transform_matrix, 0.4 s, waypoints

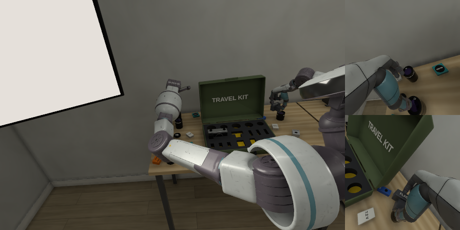R 795 -296 922, 1 1 -100, 94 33 1, 33, tips 22 20 153, 22 92 154, 8 55 79. L 986 365 937, -1 -1 -100, -99 -16 1, 81, tips 21 -7 153, 34 -109 155, 9 -109 154. Base. Camera -223 477 1601, 86 -6 -51, -15 -98 -14
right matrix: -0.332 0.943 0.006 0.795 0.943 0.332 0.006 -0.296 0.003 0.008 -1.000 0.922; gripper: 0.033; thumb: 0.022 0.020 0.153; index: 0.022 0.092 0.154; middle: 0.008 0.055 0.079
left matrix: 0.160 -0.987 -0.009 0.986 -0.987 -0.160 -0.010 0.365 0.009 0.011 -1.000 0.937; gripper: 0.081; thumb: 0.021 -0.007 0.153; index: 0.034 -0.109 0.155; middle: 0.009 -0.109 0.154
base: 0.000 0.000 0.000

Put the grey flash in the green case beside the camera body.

right matrix: -0.179 0.984 -0.001 0.702 0.984 0.179 0.013 -0.228 0.013 0.001 -1.000 0.922; gripper: 0.018; thumb: 0.023 0.042 0.149; index: 0.025 0.071 0.150
left matrix: 0.222 -0.975 0.007 1.067 -0.975 -0.222 0.005 0.352 -0.003 -0.008 -1.000 0.926; gripper: 0.082; middle: 0.009 -0.110 0.154
